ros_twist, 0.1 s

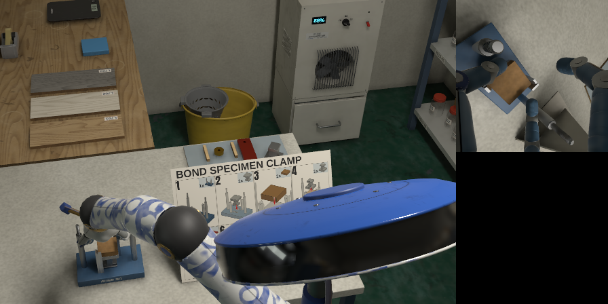R 684 38 135, 49 -31 -82, -9 -95 30, 68, tips 0 -42 147, 36 21 147, -36 21 147. Base. Camera -366 603 1362, 56 -53 -64, -67 -74 2

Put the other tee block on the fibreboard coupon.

twist: {linear: {x: -0.010, y: -0.020, z: 0.232}, angular: {x: 0.02, y: 0.04, z: 0.05}}
gripper: {position: 0.067}
thumb: {thumb_x: 0.000, thumb_y: 0.000, thumb_z: 0.000}
index: {index_x: 0.000, index_y: 0.000, index_z: 0.000}
middle: {middle_x: 0.000, middle_y: 0.000, middle_z: 0.000}
cmd_vel: {linear: {x: 0.000, y: 0.000}, angular: {z: 0.00}}
